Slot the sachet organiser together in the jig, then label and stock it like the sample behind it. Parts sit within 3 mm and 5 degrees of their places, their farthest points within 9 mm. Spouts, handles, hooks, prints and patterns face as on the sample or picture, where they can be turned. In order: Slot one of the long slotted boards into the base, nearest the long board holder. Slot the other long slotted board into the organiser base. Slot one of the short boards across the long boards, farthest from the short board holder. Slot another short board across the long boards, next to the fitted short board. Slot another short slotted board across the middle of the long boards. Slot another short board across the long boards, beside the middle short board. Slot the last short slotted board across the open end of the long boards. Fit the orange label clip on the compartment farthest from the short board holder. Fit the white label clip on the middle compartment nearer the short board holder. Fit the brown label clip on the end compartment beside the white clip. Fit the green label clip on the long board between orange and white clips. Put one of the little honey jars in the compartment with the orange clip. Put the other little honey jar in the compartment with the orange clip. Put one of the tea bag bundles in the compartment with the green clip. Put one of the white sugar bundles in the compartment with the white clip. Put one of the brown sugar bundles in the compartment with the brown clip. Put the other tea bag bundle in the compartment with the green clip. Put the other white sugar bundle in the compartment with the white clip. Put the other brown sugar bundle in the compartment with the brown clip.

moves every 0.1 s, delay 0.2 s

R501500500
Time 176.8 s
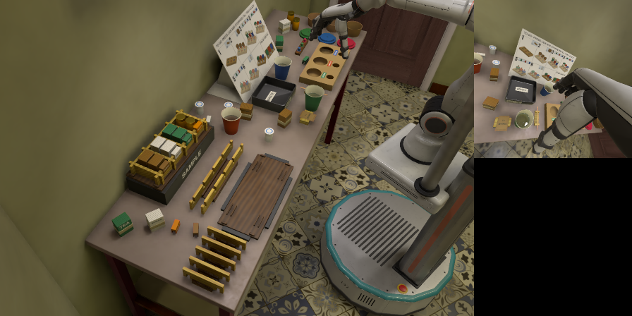C549 R587721586499600500436500577137t521485675i530648677m506649678r482650673l460647646e700666512

hold
Ri501500500m501500500r500485502l500497502
Ri503500500m502500500r501441491l502469509
Ri503500500m503500500r502416458l509424494
Rr503430424l510414454
Rr502469435l506445436
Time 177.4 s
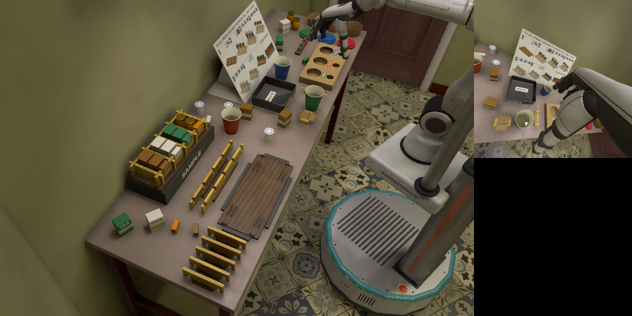C549 R587721586499600500436500577137t521485675i532648677m507649678r483607670l462626654e701666512

Rr501494470l501486452
Ri501500500r501500497l500501478
Ri501498501r501500496l501502491
R496501496t500506501i500491501m500494500
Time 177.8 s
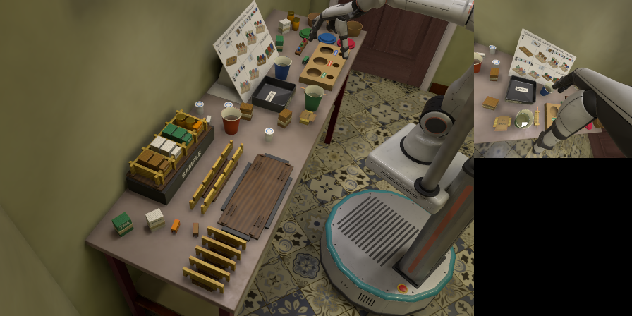C549 R587721586499600500436500577137t521484675i533648677m509649678r485557599l469554591e701666512

R488503490500499500500t500511502i500486501m500488500
R478507481500497500500t500512501i500488500m500488500
R470510474500496500500t500513500i500490499m500488500
R464512469500495500500t500510500i500489500m500488500
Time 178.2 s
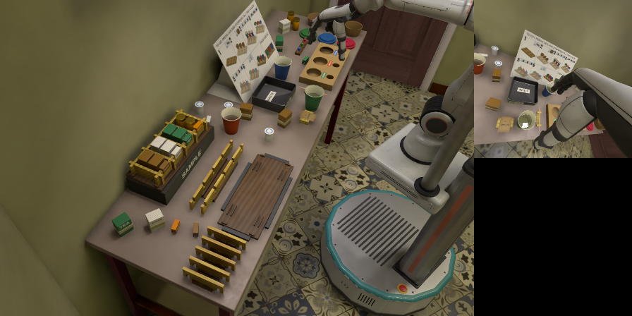C549 R583722583500600500435500576124t521493677i533636678m509640678r486557594l470556585e700666513

R461513466500495501500t500511500i500488500m500488500
R461513465499495501500t500512500i500487500m500488500
R461513465499495501500t500510500i500488500m500488500
R460513465499495501500t500510500i500488500m500488500
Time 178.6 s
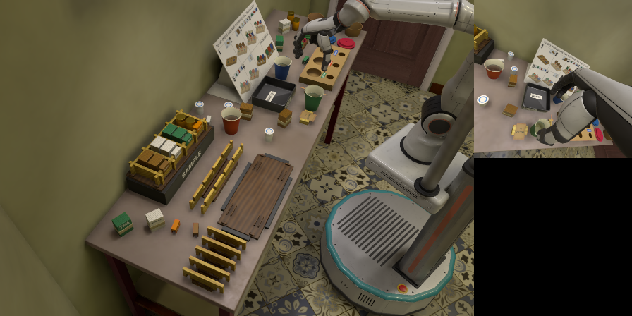C549 R567728569500600501430500572096t521507677i533622678m509625678r486557594l470556585e694664518

R461514465499495501500t500510500i500488500m500488500
R461513465500495501500t500510500i500488500m500488500
R460513465499495501500t500510500i500488500m500488500
R460513465499495501500t500510500i500488500m500488500
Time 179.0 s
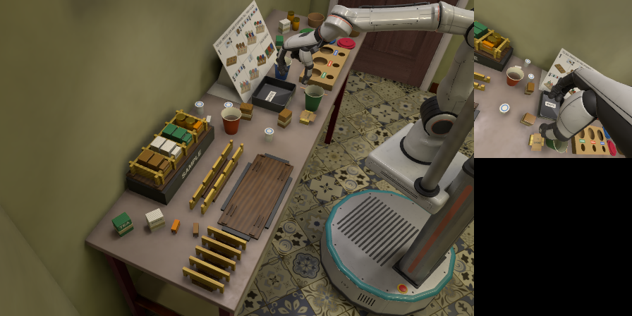C549 R550734554501600500425500566067t521520677i533606678m509610678r486557594l470556585e681664522

R461513466499496502500t500510500i500488500m500488500
R461513465499496502500t500511500i500495500m500488500
R461513466499495501500t500511500i500494500m500495500
R461512466499495501500t500512500i500497500m500495500
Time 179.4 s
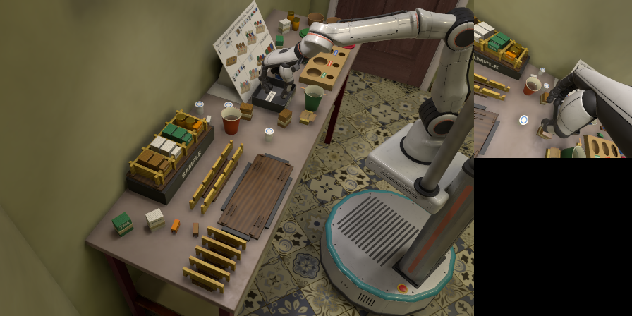C549 R532740538501600500421500561039t521532677i534591678m509594678r486557594l470556585e666666522

R460512466499495502500t500503499i500496499m500497499r500500499
R460512466500495502500t501511497i499493498m500491498r500500496l500500497
R461513466500495501500t500501500i500499500m501500500r499500500l501500500
R461513466499495501500t500508499i500498500m500498500r500500499l500500499
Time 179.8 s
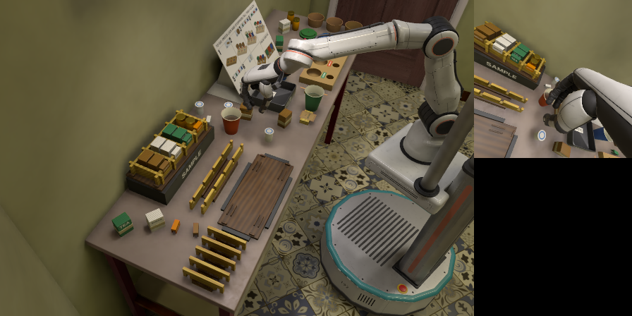C549 R514746523501600500416500555023t522543676i533586678m509587678r486557594l470556585e649671519

R460513466499495502500t499497501i501504501m500503501r500500502l500500502
R460512466499496502500t499499501
R460512465499496501500
R463519468499495501500
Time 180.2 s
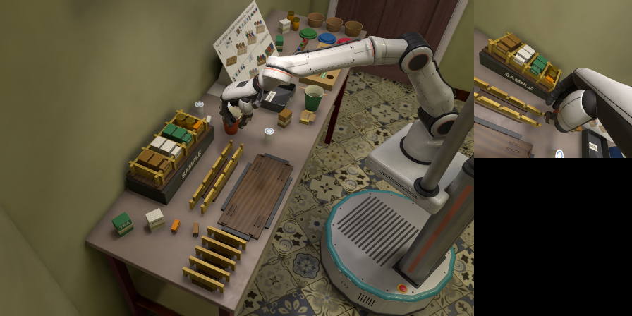C549 R497752508501600500413501549017t522548676i534586678m509586678r486557593l470556584e632681514

R468528473500496502500
R477536482499497502500
R488542491
R497537499
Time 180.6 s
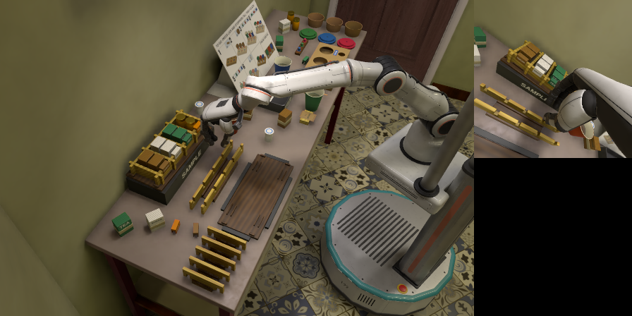C549 R481762494501600501410501544020t521546677i534587678m509587678r486557594l470556585e615698507

R501527500
R501514501
hold
hold
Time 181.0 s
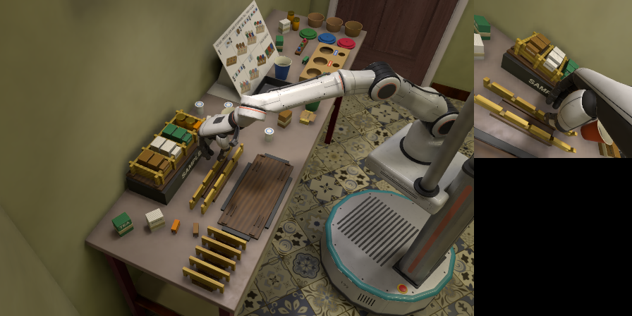C549 R479777493500600500410501543020t521546677i534587678m509587678r486557594l470556585e612702506

R502498501
hold
hold
hold
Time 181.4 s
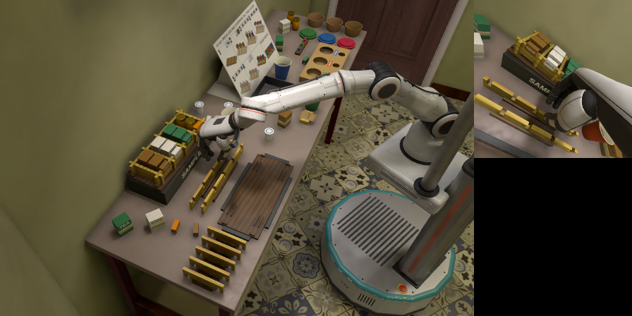C549 R479777493500600499410500543020t521546677i534587678m509587678r486557594l470556585e612702506

hold
R502498501
hold
R502498500
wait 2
R502506500
R502514500
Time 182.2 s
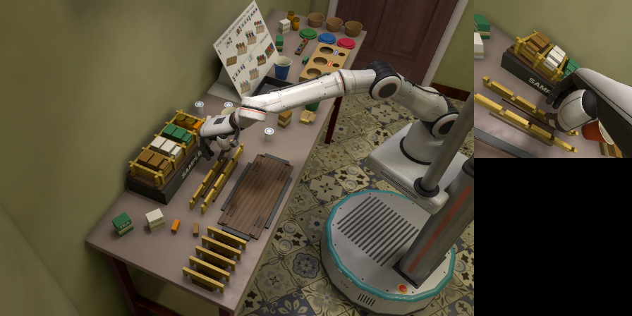C549 R479777493500600499410500543020t521546677i534587678m509587678r486557594l470556585e612702507

R502519500
R501518500
R501515500
R501511500
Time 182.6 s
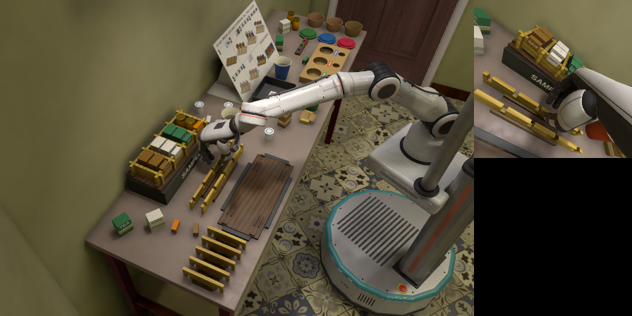C549 R480783493500600499410500543020t521546677i534587678m509587678r486557594l470556585e612702506

R502505500
hold
R501498500
Rt500504500i500497500m500498500
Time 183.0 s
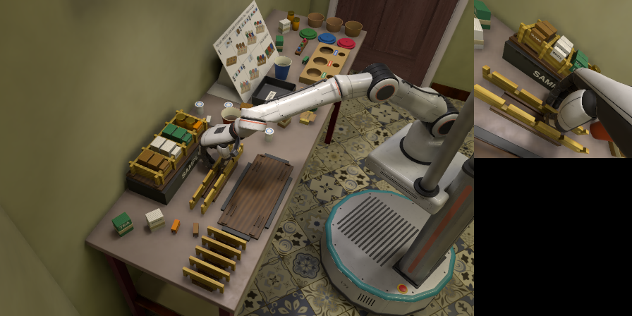C549 R480788493500600500410500543020t521546677i534587678m509587678r486557594l470556585e611703506

Rt500506500i500495500m500495500
Rt500506500i500495500
Rt500506500i500495500m500495500
Rt500506500i500495500m500495500
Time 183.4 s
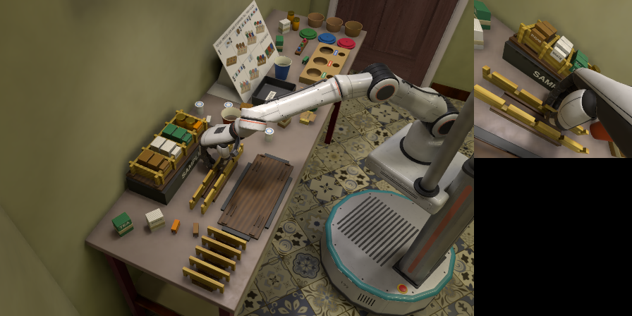C549 R480788493500600499410500543012t521550677i534584678m509584678r486557594l470556585e611704506

Rt500501500i500494500m500499500
Rt500505498i499498499m500499499r500500499l501500499
Rt501511496i498497498m500496498r500501496l501500497
Rt502518494i498495497m500494497r500500496l501500496
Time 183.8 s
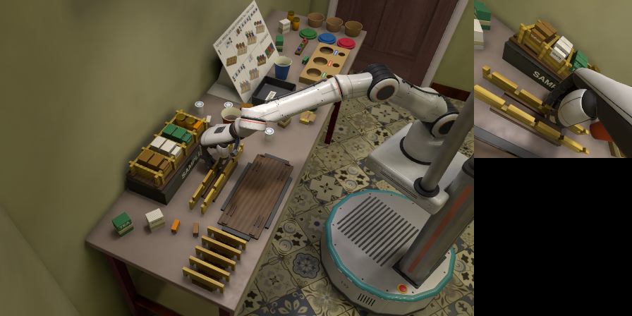C549 R479788493500600499410500543008t521552678i534580679m509581678r486557594l470556585e611703506

Ri499493498m500493497r500500496l501501496
R501497500r500500496l501501496
R501489500i498492497r500500496
R502479500i498492497r500501496l500501497
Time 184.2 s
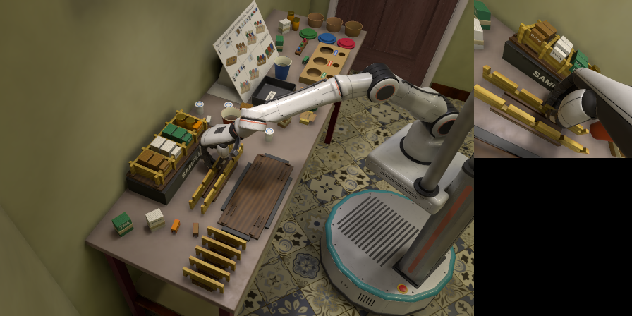C549 R480788493500600500410500543005t521554677i534581678m509581678r486557589l470556580e611704506

R502466500m499493497r499501496l500501497
R505461498501500500500
R519469491r499501496l500501497
R536485484
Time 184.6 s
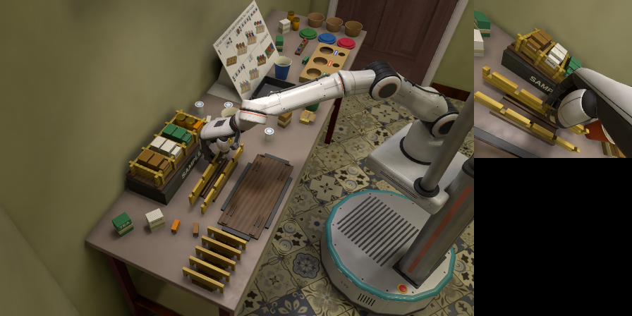C549 R480778493500600500410500543005t521554677i534580678m509581678r486558584l470558576e612702506

R544502480r500501497l500501497
R545513480
R541518481r500502499
R536516484
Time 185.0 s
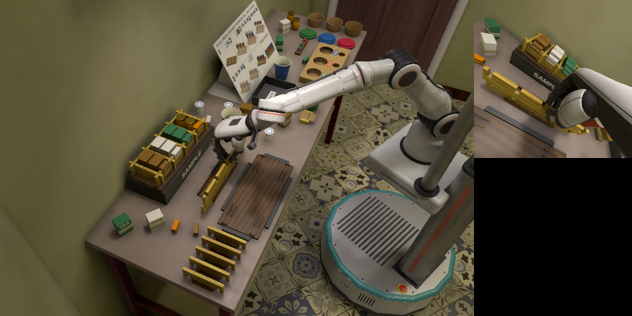C549 R497775485499600500410499543005t521554677i534580678m509581678r486558580l469559573e626687505

R527511488
R518507492r499502499
R510503496
hold
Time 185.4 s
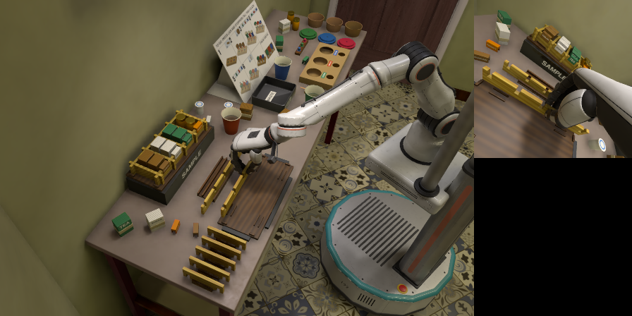C549 R508780480499600501410499543005t521554677i534580678m509581678r486560580l469559572e632682504

R501499501
hold
hold
hold
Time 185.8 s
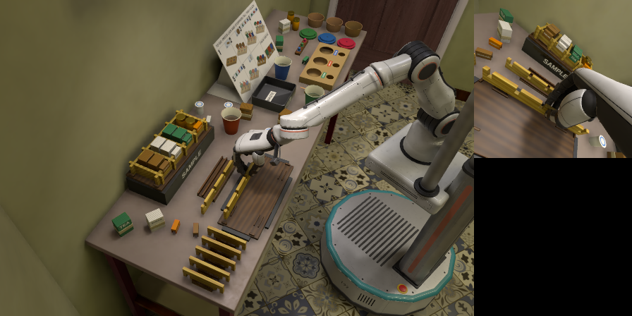C549 R509781479500600500410500543005t521554677i534580678m509581678r485561579l469559572e633682503

R502502500500500502500
R503505499500501504500
R503506499
R502505500500500502500
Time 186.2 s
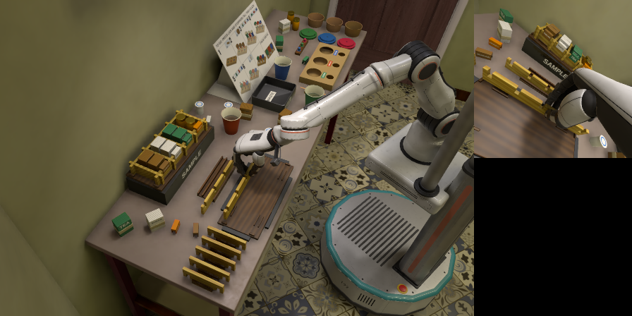C549 R510782479498600500410498543005t521554677i534580678m509581678r485561579l469559572e633682503

R501506501
R501506500
hold
hold
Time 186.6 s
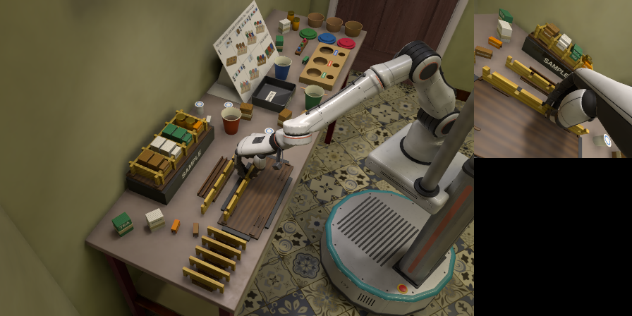C549 R510785479495600501410496544005t521554677i534580678m509581678r485561579l469559572e634681503

hold
R501503501t502522492i498489496m499489495
R501506501500500499500t503527489i497487495m499487493
R501508501t503528489i497486495m499486493
R502510500
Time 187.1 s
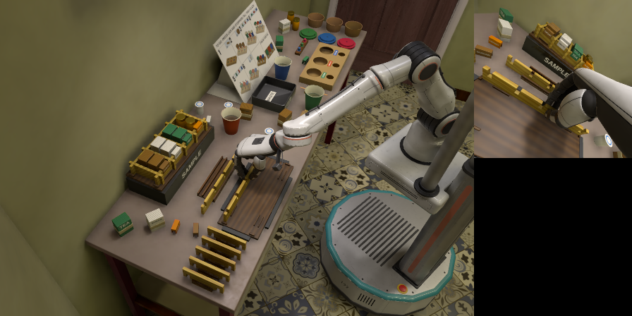C549 R510786479495600501410496543005t521554677i534580678m509581678r485561579l469559572e633682503

R502511501
R502514501
R502515501
hold
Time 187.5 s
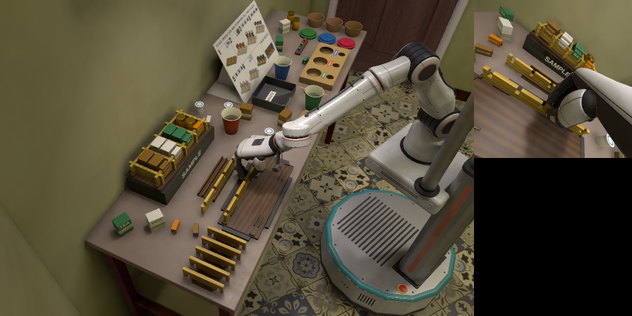C549 R510787479495600500410496543004t521555676i533580678m509580677r485561579l469559572e633682503

hold
R502510501
R502506501
R501502500
R501500500t503522492i498490496m499490496
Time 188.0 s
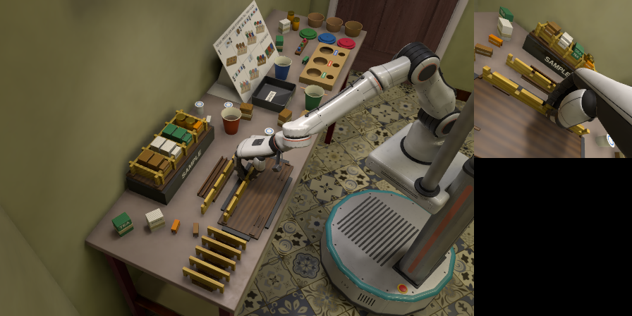C549 R509787479495600500410496543004t521555676i533580678m509580677r485561579l469559572e633682503

R501499500500500499500t501507498i499496499m500497499
Rt500499500i500501500m500500499
Rt500499500i500501500m500501500
Rt500499500i500502500m500502500
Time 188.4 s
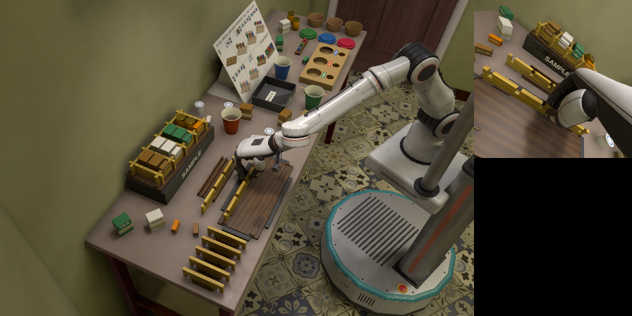C549 R509787479497600501410497544006t521554677i533580678m509581678r485561579l469559572e632683503

Rt500498500i500502500m500502500
Rt500497500i500503500m500503500
hold
Rt501498500i500501500m500501500r500497504l501498504
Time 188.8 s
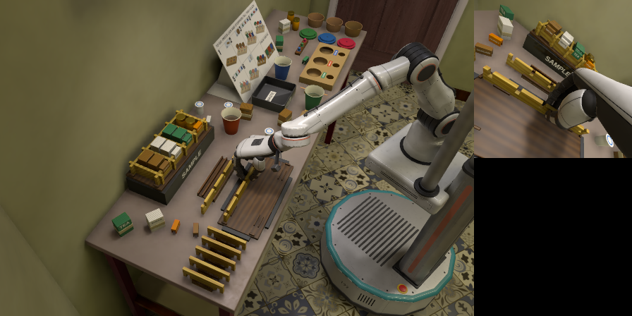C549 R510787478497600501410497544012t520551677i533583678m509584678r485561579l469559572e632683503

Rm500499500r501496505l500498504
Rt501499500m500499500r501498509l500498508
Rr501499505l500498506
R501498501r500500503l501500504
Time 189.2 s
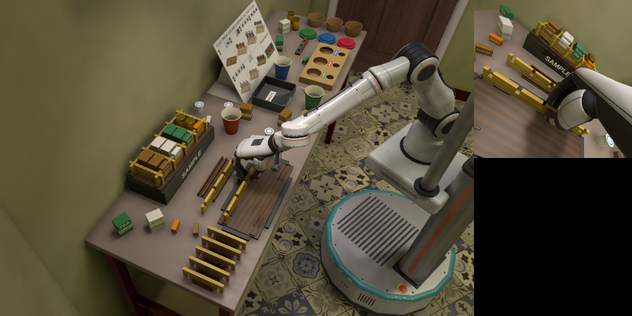C549 R510787478497600501410497544014t521549677i533585678m509584678r486558584l469557576e632683503

R500490501m500501500r499500503l501500502
R497482502r499500503l501500502
R484482508r500500503l500500502
R471488516500500499500t500497500i501502500m500502500r500500503l500500502
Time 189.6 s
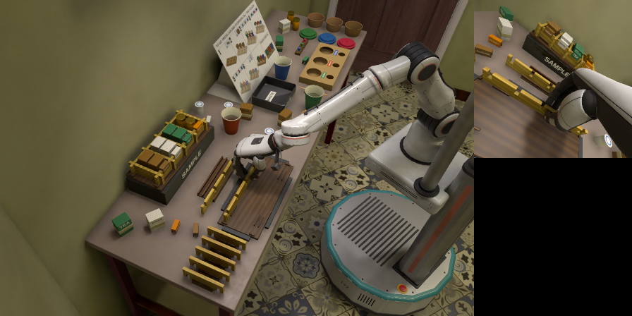C549 R509784479497600501410497544015t521549677i533585678m509584678r486558590l469556582e633682503

R464495519499500498500
R465498518499500498500i500502500m500502500r500500502l501499501
R473499514i500501500
R482499509
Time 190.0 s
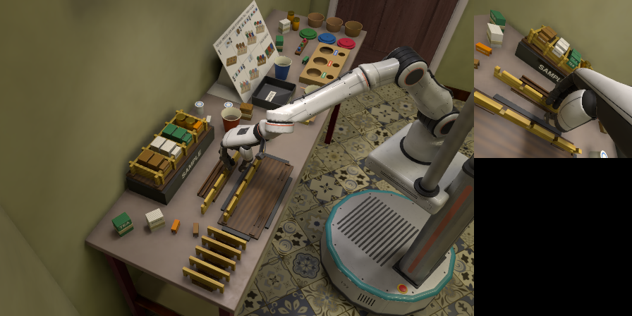C549 R497780485500600500410500544019t521546677i534586678m509586678r486558593l469556584e626687504

R492498505
hold
hold
hold
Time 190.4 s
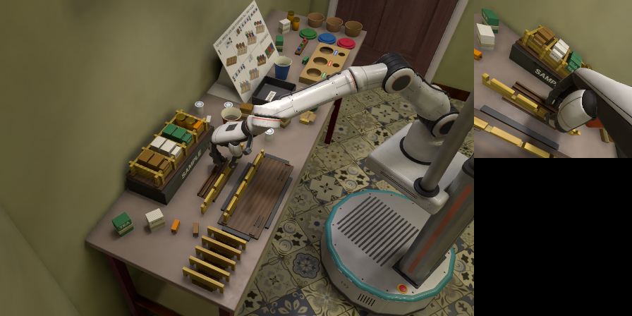C549 R490780488500600500410500543020t521546677i534587678m509587678r486557594l470555584e620693505

hold
hold
R501505500500499500500
R501511500
R501515500
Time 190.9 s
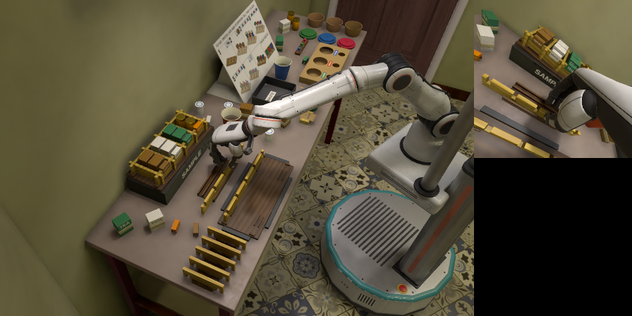C549 R490780488500600500410500543020t521546677i534587678m509587678r486557594l470555584e620693505

R501514500
R501511500
R502507500
R501503500
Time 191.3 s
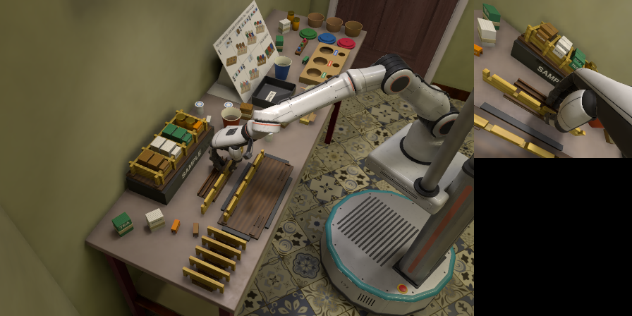C549 R490786488500600500410500543020t521546677i534587678m509587678r486557594l470555584e619694505

R501500500
hold
Rt500503500i500497500m500498500
Rt500506500i500495500m500496500
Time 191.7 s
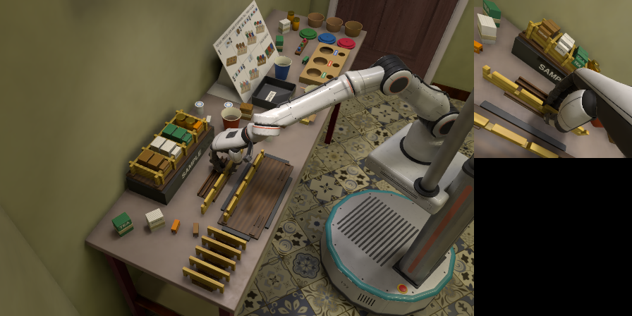C549 R490788488500600500410500543020t521546677i534587678m509587678r486557594l470555584e618695505

Ri500494500m500496500
Rt500505500i500494500m500495500
Rt500505500i500494500m500495500
Rt500500499i500499500m500495500
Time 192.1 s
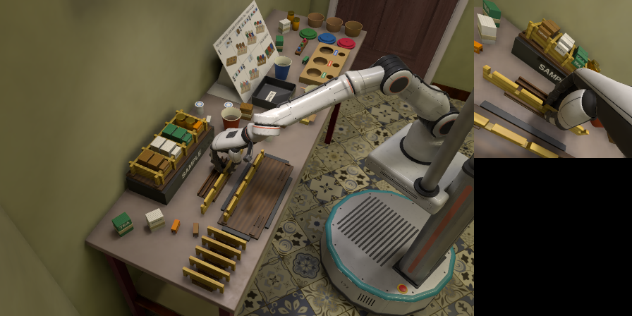C549 R490788488500600500410500543009t521551677i534581678m509583678r486557594l470555584e618695505

Rt500500499m500499500
Rt501508498i499495498m500498499r500500499
Rt501514497i498492498m500497498r500500496l501501497
Rt502518495i498491497m499494497l501501496
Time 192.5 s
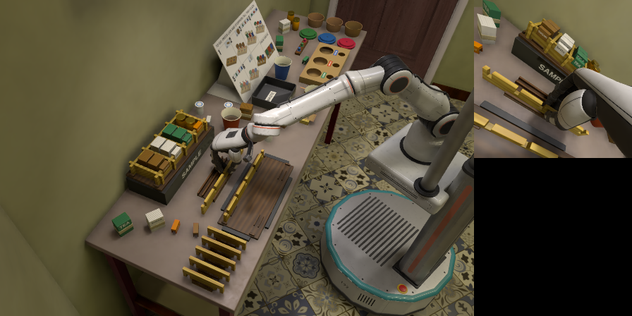C549 R490788488500600500410500543008t521550677i534580679m509580678r486557594l470555584e618695505

R501498500i498491497r500500496
R501490500i498490497m499493497r500500496l501501496
R501480500r500500496
R501468500r500501496l500501497
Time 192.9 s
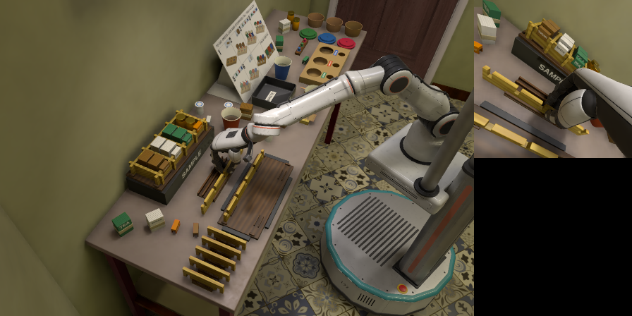C549 R490788488500600500410500543005t521553677i534579679m508580678r486557589l470556580e618695505

R503461500i498490496r500501496l500501497
R511460495
R522464490t502516495r499501496l500501497
R534480484
